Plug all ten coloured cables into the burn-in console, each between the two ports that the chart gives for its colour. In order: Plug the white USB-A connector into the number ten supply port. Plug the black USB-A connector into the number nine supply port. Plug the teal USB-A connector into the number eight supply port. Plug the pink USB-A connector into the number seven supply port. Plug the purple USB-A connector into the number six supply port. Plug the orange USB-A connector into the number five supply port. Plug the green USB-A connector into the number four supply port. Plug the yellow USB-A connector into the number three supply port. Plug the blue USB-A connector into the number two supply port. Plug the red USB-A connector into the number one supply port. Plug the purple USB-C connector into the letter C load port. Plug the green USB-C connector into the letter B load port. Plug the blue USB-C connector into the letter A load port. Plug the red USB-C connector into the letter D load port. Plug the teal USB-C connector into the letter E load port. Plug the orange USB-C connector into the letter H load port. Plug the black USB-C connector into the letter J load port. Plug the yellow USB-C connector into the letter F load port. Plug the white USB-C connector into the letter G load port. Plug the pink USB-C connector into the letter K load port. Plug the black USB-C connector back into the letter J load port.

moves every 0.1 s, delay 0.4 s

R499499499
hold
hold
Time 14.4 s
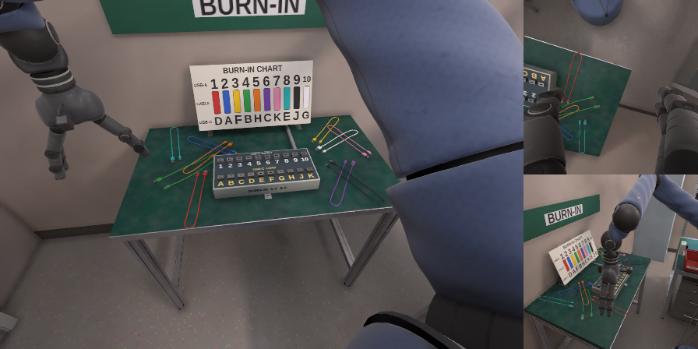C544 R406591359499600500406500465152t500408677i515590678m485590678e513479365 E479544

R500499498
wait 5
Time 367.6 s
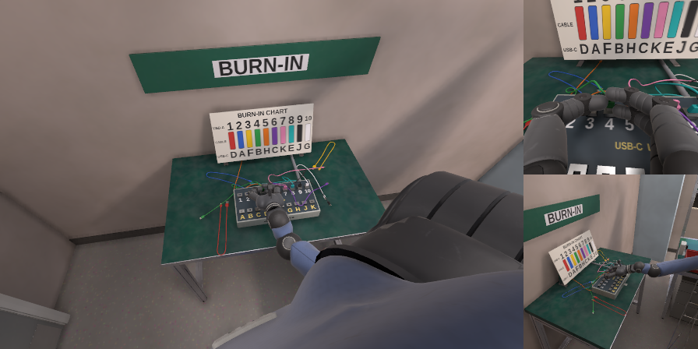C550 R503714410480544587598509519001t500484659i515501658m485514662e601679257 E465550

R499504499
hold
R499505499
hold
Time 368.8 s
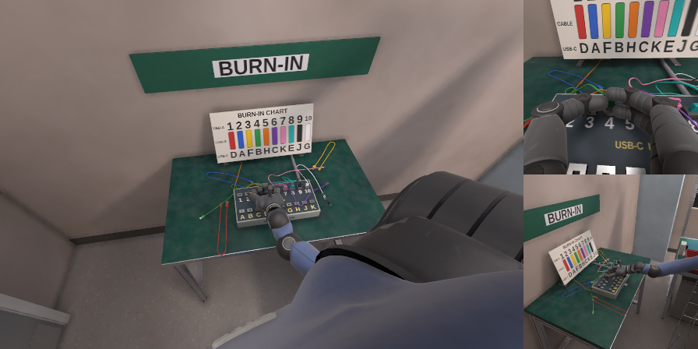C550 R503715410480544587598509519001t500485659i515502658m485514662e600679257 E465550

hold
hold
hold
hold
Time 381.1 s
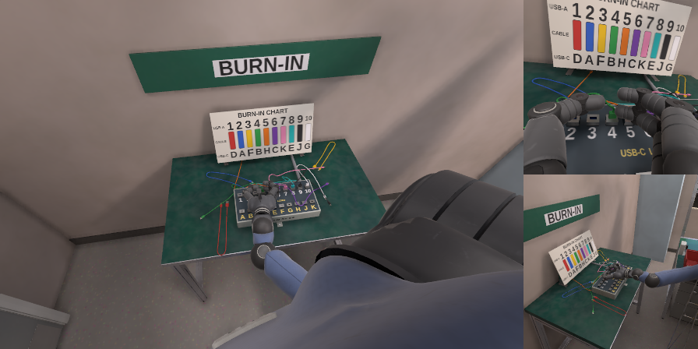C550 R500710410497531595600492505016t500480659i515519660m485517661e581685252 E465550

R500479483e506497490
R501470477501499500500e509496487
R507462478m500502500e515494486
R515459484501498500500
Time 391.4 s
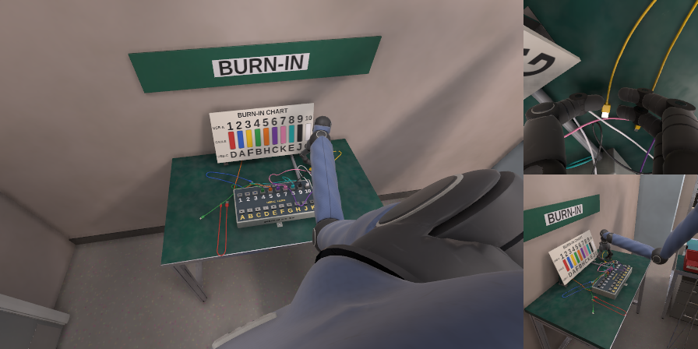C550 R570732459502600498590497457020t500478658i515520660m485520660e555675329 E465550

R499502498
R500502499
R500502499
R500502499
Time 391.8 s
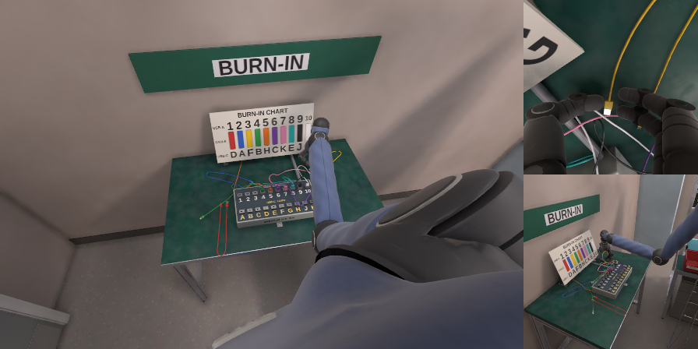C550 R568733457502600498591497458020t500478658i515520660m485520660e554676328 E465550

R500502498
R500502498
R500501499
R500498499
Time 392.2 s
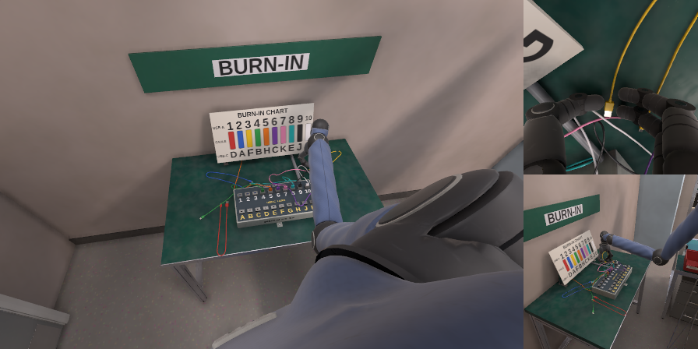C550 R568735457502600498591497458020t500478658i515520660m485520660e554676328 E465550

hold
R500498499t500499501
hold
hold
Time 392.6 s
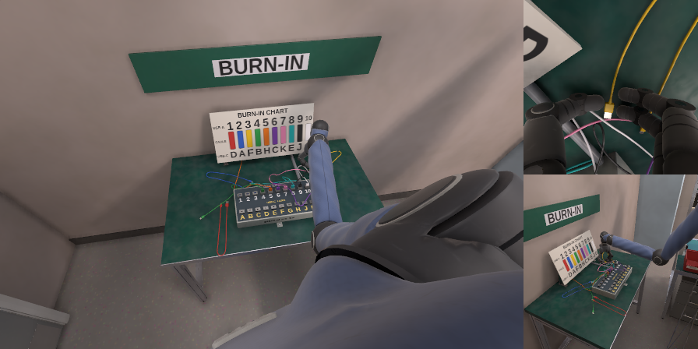C550 R568736457502600498591498458019t500478658i515520660m485520660e554676328 E465550

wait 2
R499499498501498499500
Rt500505500i500495500m500495500
hold
R500499498500499500500i500495500m500495500
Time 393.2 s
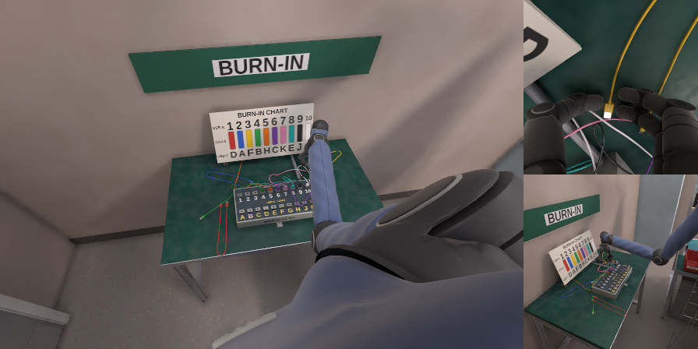C550 R568735457502600498591497458020t500478659i515521660m485520660e554676328 E465550

Rt500503500i500495500m500495500
Rt500503500i500495500m500495500
Rt500498500i500495500m500500499
Ri500495500m500501500
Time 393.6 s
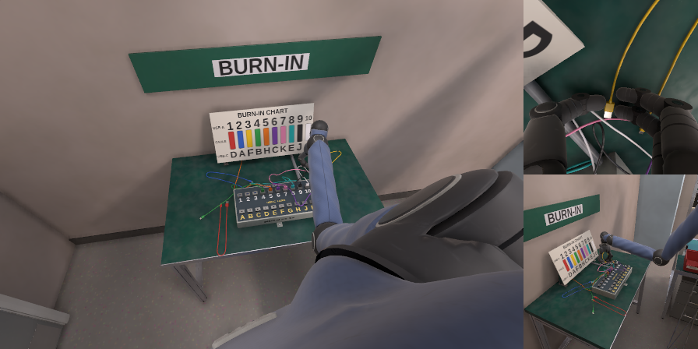C550 R568735457503600499592497460011t500482658i515516660m485516660e554676327 E465550

Ri500495500
R500499499i500495500
Ri500495500
Ri500495500
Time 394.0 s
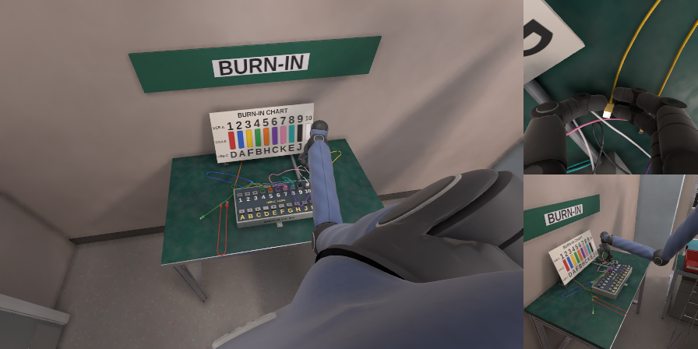C550 R568735457503600499592497460008t500482658i515511660m485514660e554676327 E465550

Rt500503500i500499499m500498499
Rt500505499i500499499m500496499
R499500499
Ri500498499
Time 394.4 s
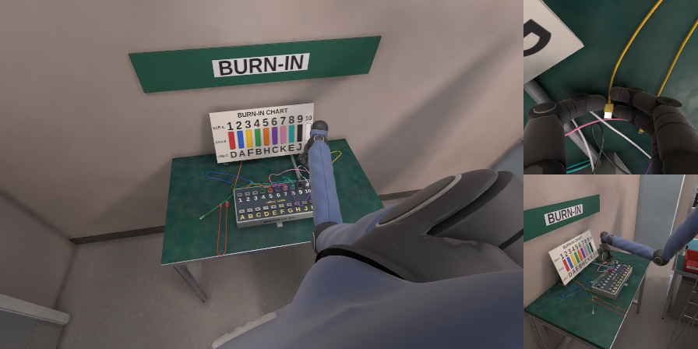C550 R568735457503600499592497460007t500481658i515506660m485515660e554676327 E465550

R500499498t500504498m500496498
Rt500505498i500497498m500495498
hold
Rt500506498i500496498
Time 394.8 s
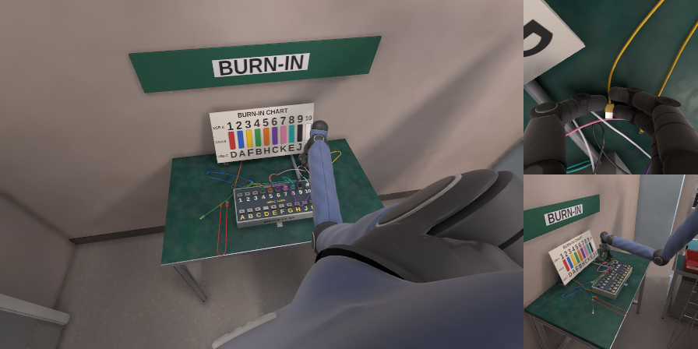C550 R568735457503600499592497460005t500483658i515506660m485514660e554676327 E465550

hold
Rt500506497i500496498m500494497
hold
Rt500507497i500496498m500493497
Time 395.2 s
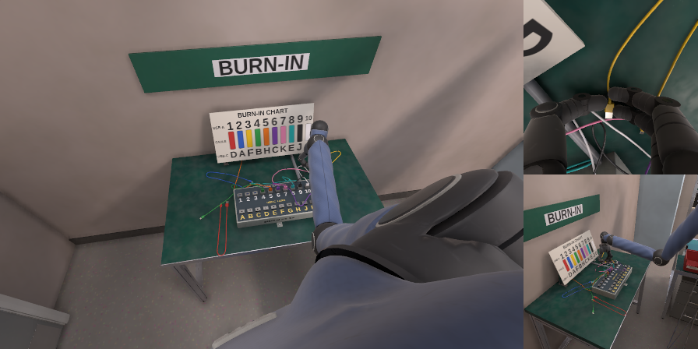C550 R568735457503600499592497460004t500483658i515505660m485514660e554676327 E465550

R500498499t500508496i500495497m500492497
R500495499
R500491499
R500487499t500506497i500497498m500494497
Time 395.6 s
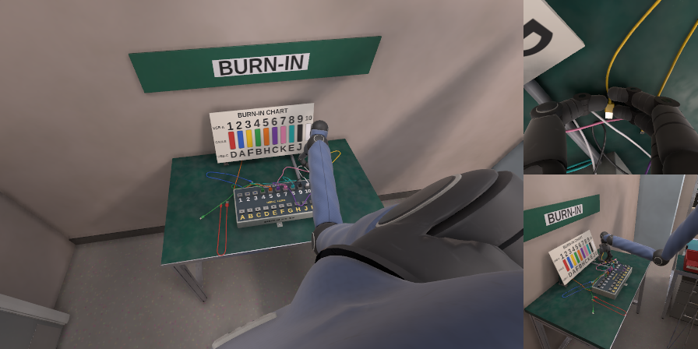C550 R568735457503600499592497460003t500484658i515504660m485514660e554676327 E465550

R500484498t500505498i500498499m500495498
R500482498
R500487499
hold
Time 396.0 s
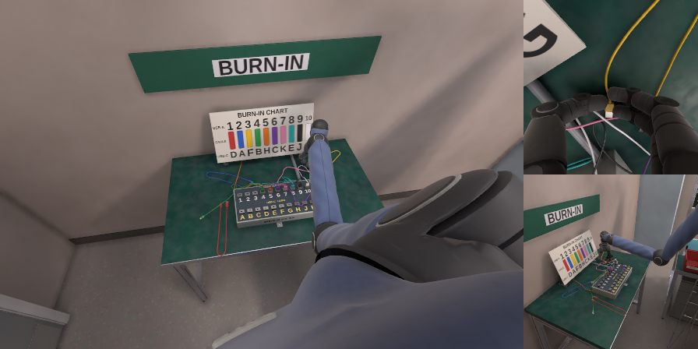C550 R568733457503600499592497460003t500484659i515504659m485514660e555676327 E465550

R499498499
hold
hold
hold
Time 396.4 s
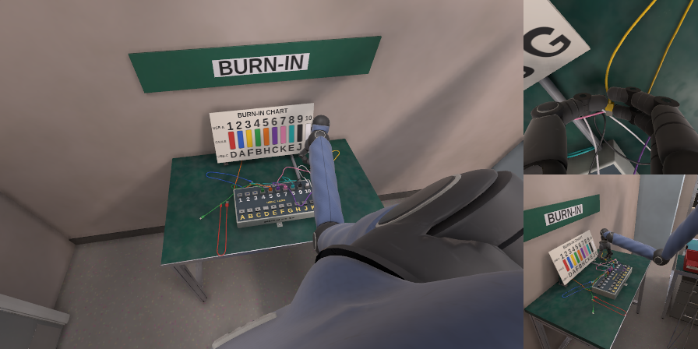C550 R568728457503600499592497460003t500484659i515504659m485514661e555676327 E465550

R499493498
R498486498
R496475497503498498500
R493466495506496496500
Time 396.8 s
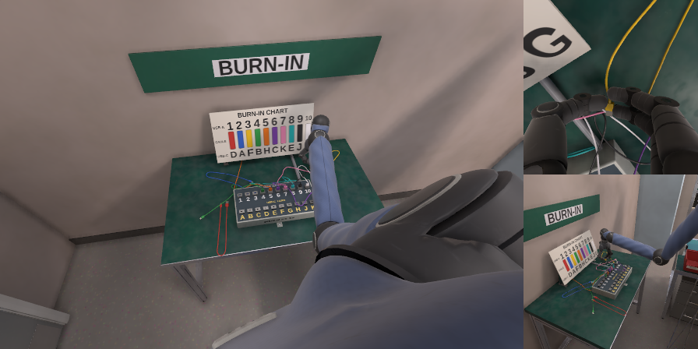C550 R568728457503600499592497460003t500484659i515504659m485514661e555676327 E465550

R486457491509494494500i500497499m500494498
R478452488513491493500t500506496i500497498m500493497
R470454484516488493500t500507496i500496498
R464460481517486493500t500508495i500495497m500492496
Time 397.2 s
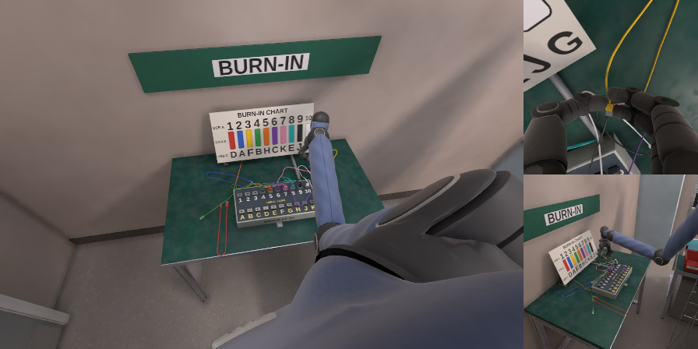C550 R566719456506600504593496463003t500484659i515504659m485514661e558677324 E465550

R459467479518484493500t500509495m500491496
R456472478519483495500t500510495i500494497
R453478478519482497500t500510494
R451484478519482499500m500490495
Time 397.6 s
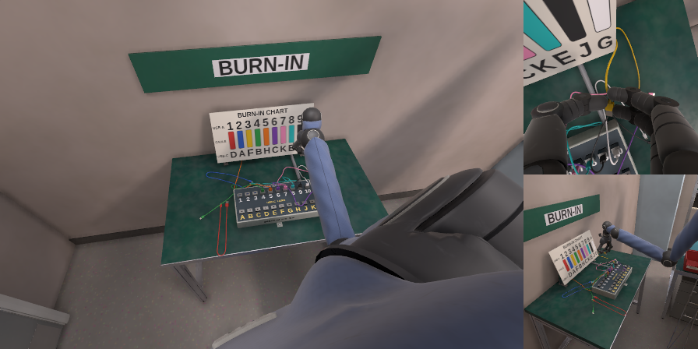C550 R554700451514595527597492477003t500484659i515503659m485514661e567681312 E465550

R449489478518483501500t500510494e509507459
R448493478517483503500e506506461
R448497478515485504500e504505465
R448500478514486505500e501505468
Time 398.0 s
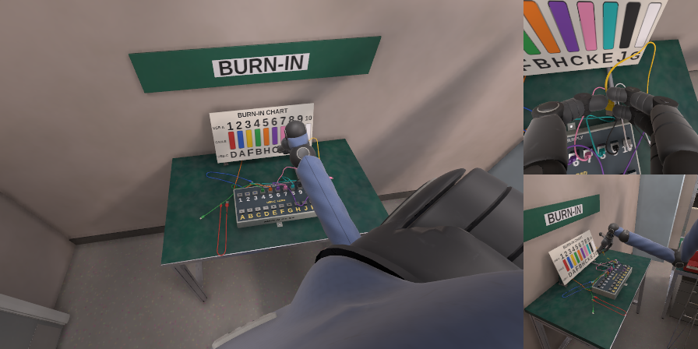C550 R534691443510583555599489500002t500484660i515503659m485514661e580682297 E465550

R449501475512488506500e500504471
R452504470510490505500e503503473
R461507463508492505500e506501469
R470513458507493504500e508500464
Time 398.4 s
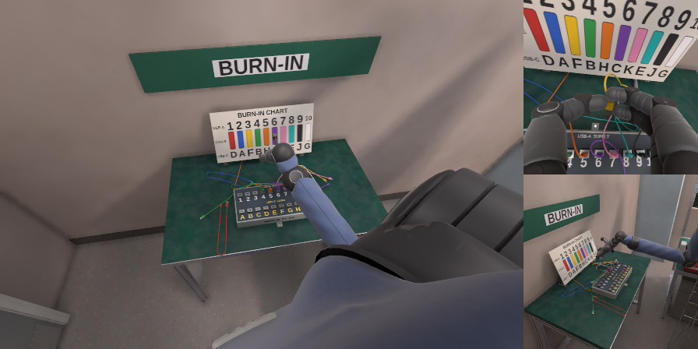C550 R512690435493570571598490519002t500484660i515502659m485514661e588682286 E465550

R482524462505495503500e510499463
R491535471503497502500e509498468
R496536483502498502500e507498478
R498532491e505498487
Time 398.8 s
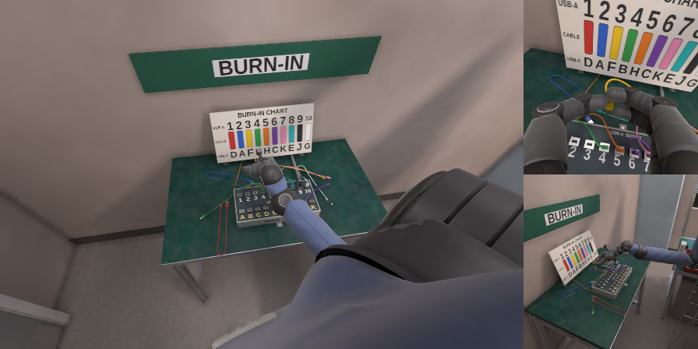C550 R495694420480560577595494530002t500484660i515502659m485514661e591683274 E465550

R499522495e503499494
R500512497e502499497
R501505498e502499499
Re502499501
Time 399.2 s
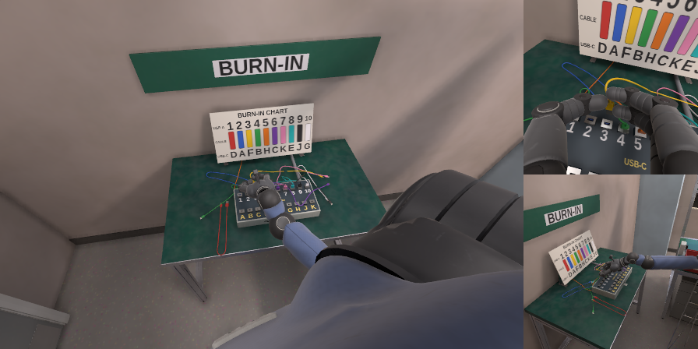C550 R492708413476557578594495533002t500484660i515502659m485514661e592682265 E465550

hold
hold
R501501497504501501500
R502501494509501503500
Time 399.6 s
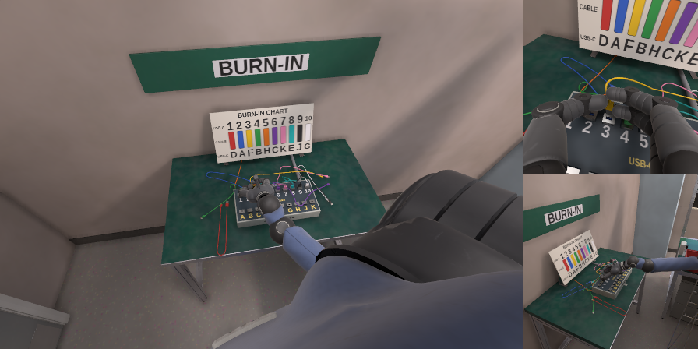C550 R492711412476557578594495533002t500484660i515502659m485513661e593682264 E465550

R502501491511501503500
R503501491511502503500
R503502492511502504500
R503502492511502504500
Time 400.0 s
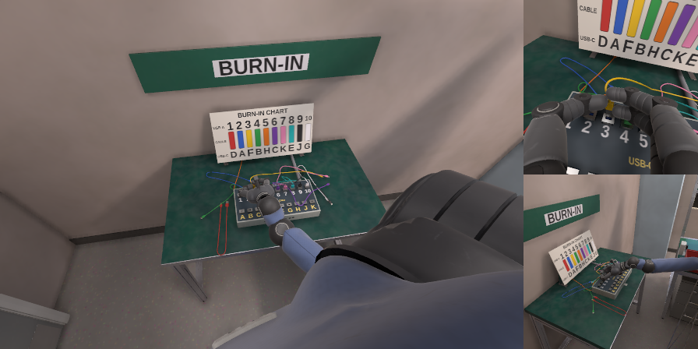C550 R492711411476553582595494532002t500484660i515502659m485513661e593682261 E465550

R503502492509502503500e503498488
R503502493508501503500e503498492
R502501494507501503500e501499492
R502501494507502502500e499499491
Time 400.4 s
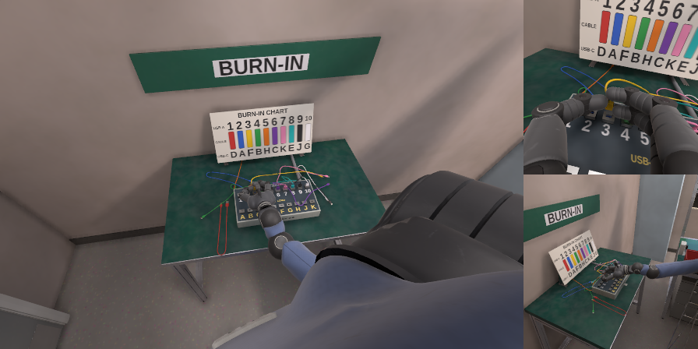C550 R493711409475538589595493529002t500484660i515502659m485513661e593682253 E465550

R502501495e499499494
Re500499496
hold
hold
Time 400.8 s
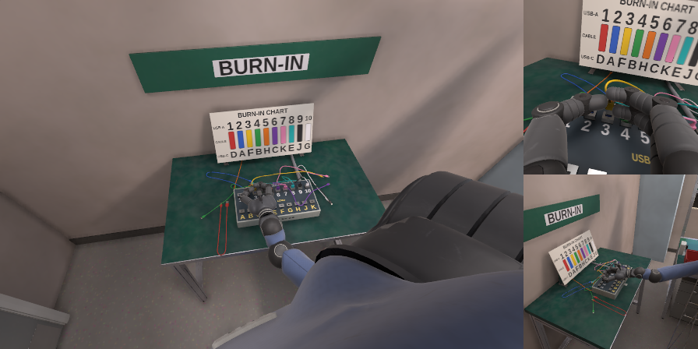C550 R494711408475528593596493528002t500484660i515502659m485513661e593681251 E465550

hold
hold
hold
hold
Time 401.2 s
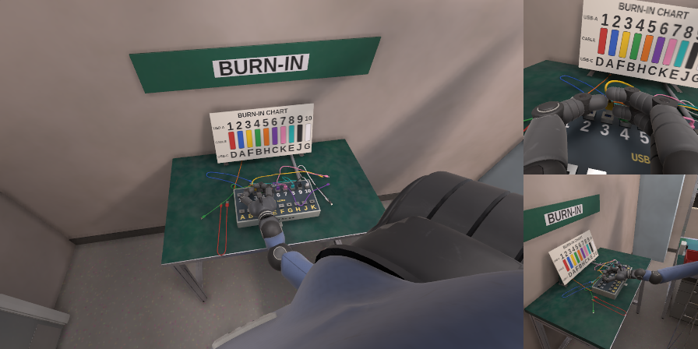C550 R494711408476527593596493527002t500484660i515502659m485513661e593681250 E465550

R500498499
R500494501
R500492501
R500491500
R500489498
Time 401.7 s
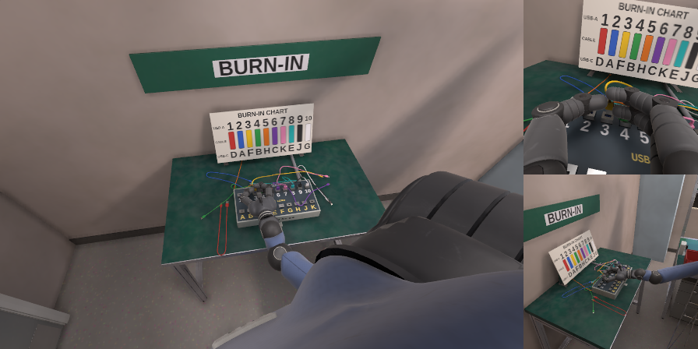C550 R494711408476527593596492527002t500484660i515502659m485514661e593681251 E465550

R501489496
R501492497
R500496498
hold
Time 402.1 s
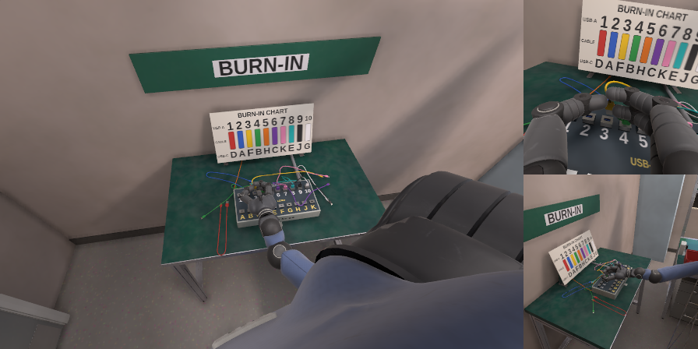C550 R494708408476527593596493527001t500484660i515502659m485513661e592681250 E465550

hold
hold
hold
R500499497
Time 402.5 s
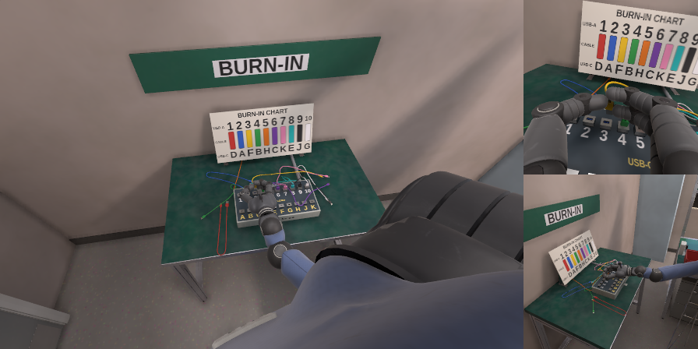C550 R494706408476527593596493527001t500484660i515502659m485513661e592681250 E465550

R500499496
R500501493
R500503491
R500505491
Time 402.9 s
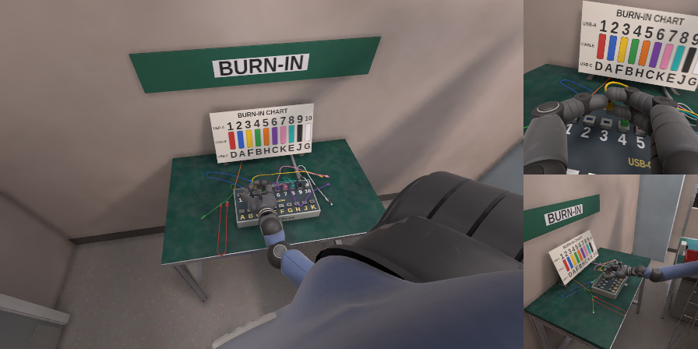C550 R494706408476527593596493527001t500484660i515502659m485513661e593681250 E465550

R500506494
R500508499
R499508503
R498506505
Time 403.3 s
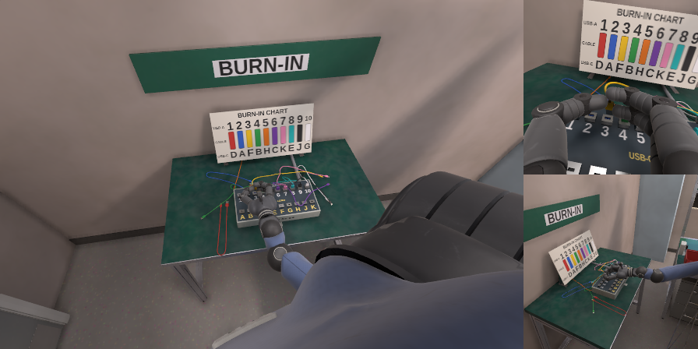C550 R494707405476527593596493527001t500484660i515502659m485513661e593681247 E465550

R498503506
hold
hold
hold
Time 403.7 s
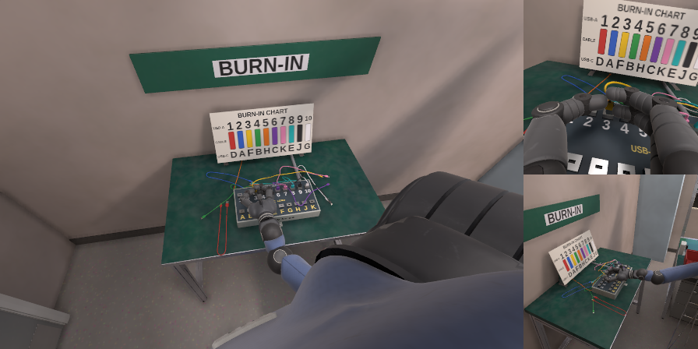C550 R494711406476527593596493527001t500484660i515502659m485513661e592681248 E465550

hold
R500499499
R500500500
R500501500501499500500
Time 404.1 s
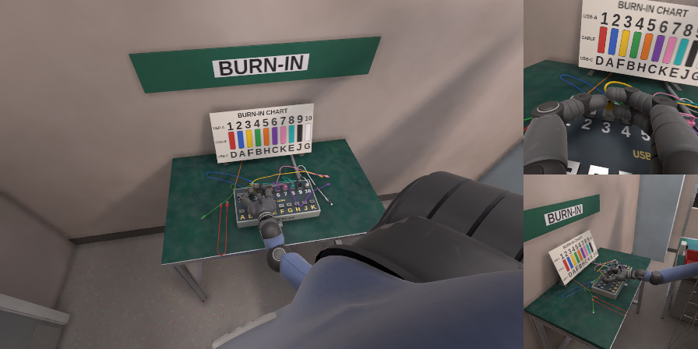C550 R494711407476527593596493527001t500484660i515502659m485513661e591682249 E465550

hold
R500500499
hold
R499499500
R499500500
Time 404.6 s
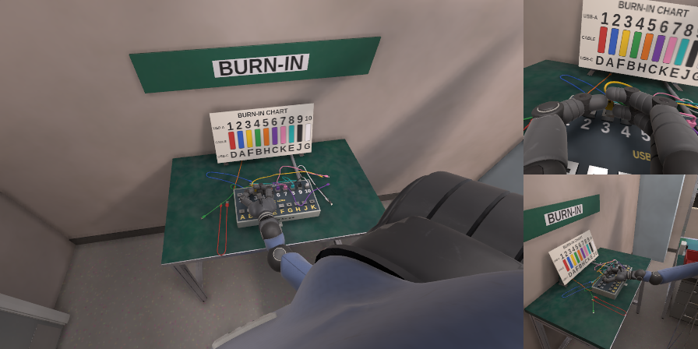C550 R494712407475526593596493527001t500484660i515502659m485513661e592681249 E465550

hold
hold
R500500500
hold
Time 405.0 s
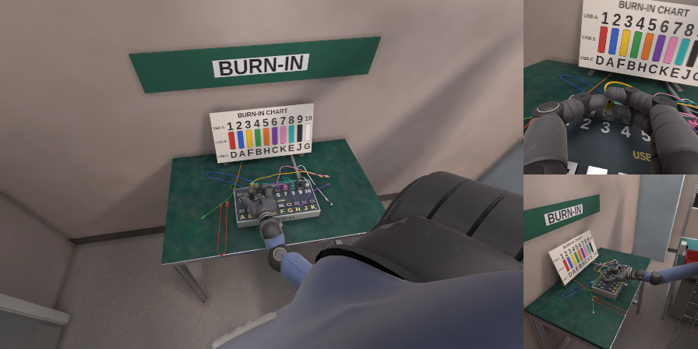C550 R494713408475526593596493527001t500484660i515502659m485513661e592681250 E465550

R500499499
hold
hold
hold
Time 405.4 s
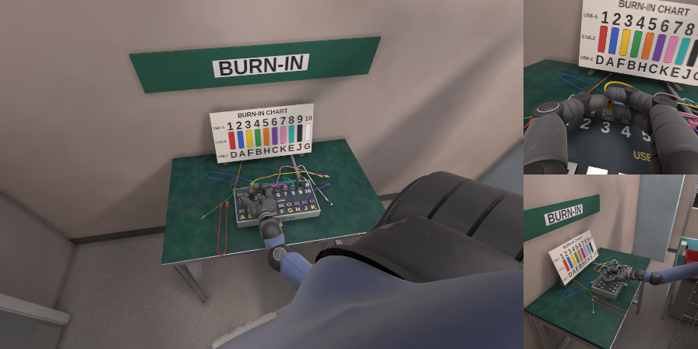C550 R494713408475526593596493527001t500484660i515502659m485513661e592681250 E465550

hold
hold
hold
R499499499
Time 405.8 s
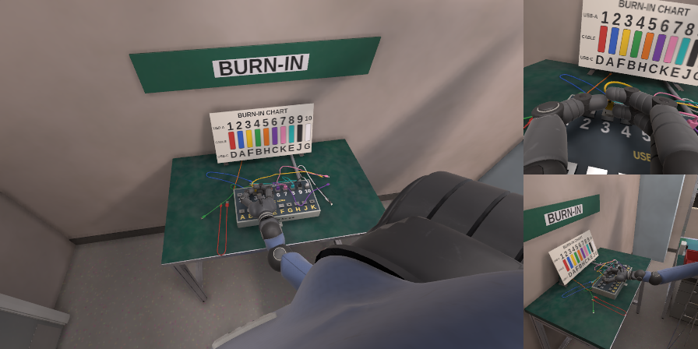C550 R494713408475526593596493527001t500484660i515502659m485513661e592681250 E465550

R499499500500499500500
R499499500500498500500
R499499500500497500500
R498499500500497500500
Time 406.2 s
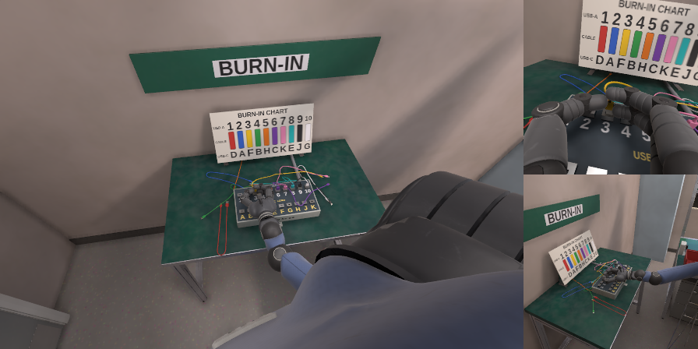C550 R494713408475526593596493527001t500484660i515502659m485513661e592681250 E465550

R499499500500497500500
hold
R499499500500499501500
R499499500500499504500
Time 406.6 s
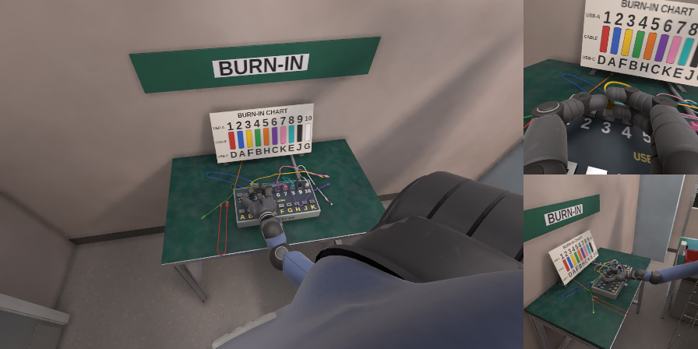C550 R493713408472527592595493530001t500484660i515502659m485513661e594681251 E465550

R500499500500498506500
R501500500500498507500
R502500500500499507500
R501499500500500506500
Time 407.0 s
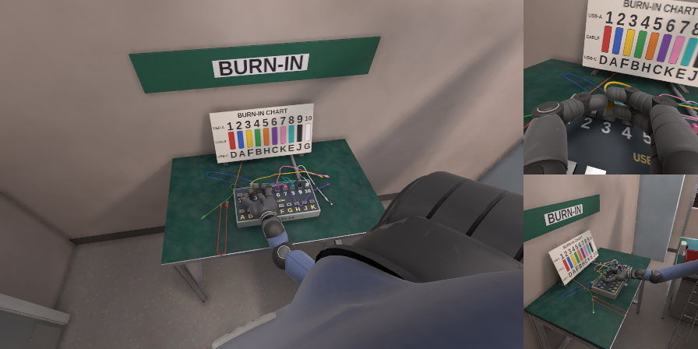C550 R493713408470526592595495532001t500484660i515502659m485513661e596680252 E465550

R500498500500501503500
hold
hold
hold
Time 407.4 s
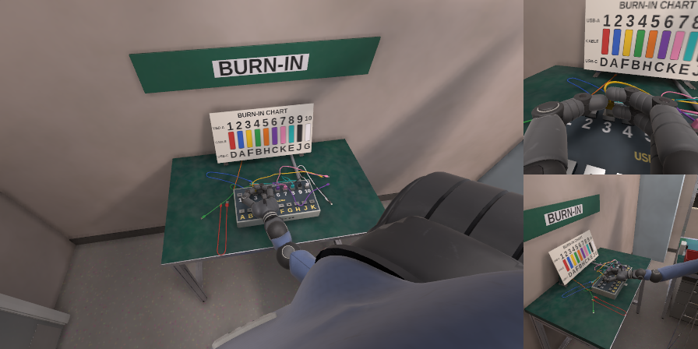C550 R494713408467524591594504533001t500484660i515502659m485513661e598679251 E465550

R499499500500501500500
R499499500500503500500
R499500500500504500500
R499500500499504500500
R499500500498503500500
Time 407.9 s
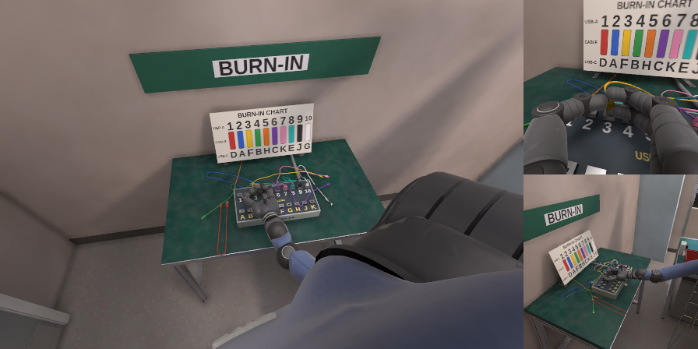C550 R494713408468524592595505532001t500484660i515502659m485513661e597680250 E465550

R500499499500500500500
R500499499
hold
hold
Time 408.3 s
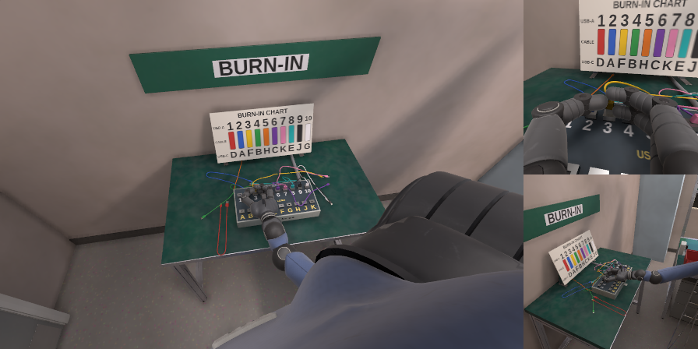C550 R494713408473525593596505527001t500484660i515502659m485514661e592681249 E465550

hold
hold
hold
hold
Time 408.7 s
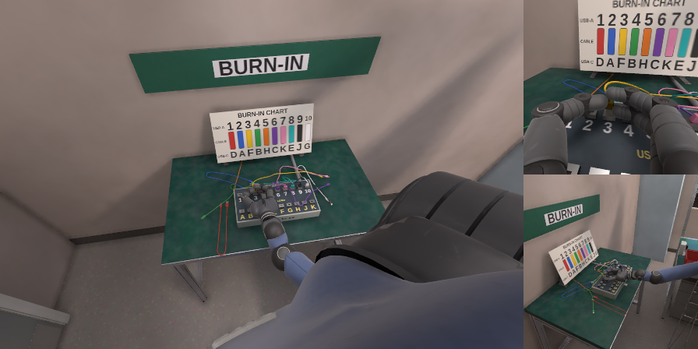C550 R494713408472525593596505527001t500484660i515502659m485513661e593681249 E465550

R499498500500500498500
R498498499500499494500
R498498499501498492500
R498498499502498493500
R499499499501499495500
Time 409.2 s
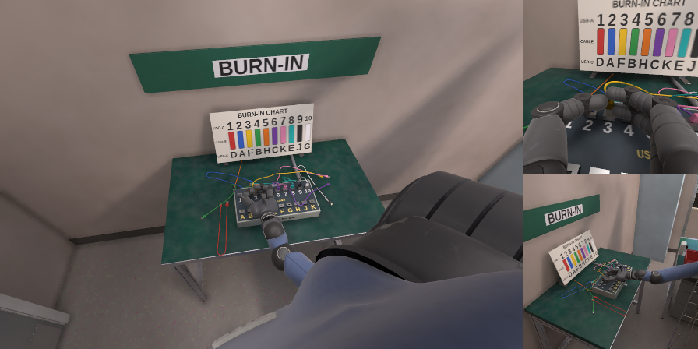C550 R494713408472526593596504527001t500484660i515502659m485513661e593681249 E465550

hold
hold
R499500499500499500500
hold
